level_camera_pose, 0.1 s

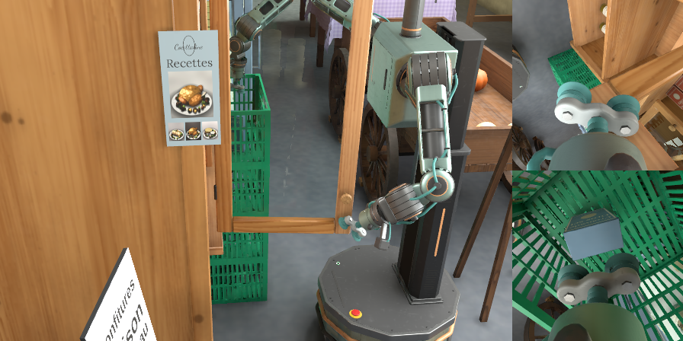R -78 858 2152, -10 99 1, -96 -10 26, 40. L 239 849 1205, -54 72 44, -75 -64 12, 40. Camera 1827, 0 49 87, 100 -1 0
R481715788490599501404490526040 L560712551446572544425436512040

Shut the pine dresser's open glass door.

R482703788477597503406477526040 L559713565444568548427432511040
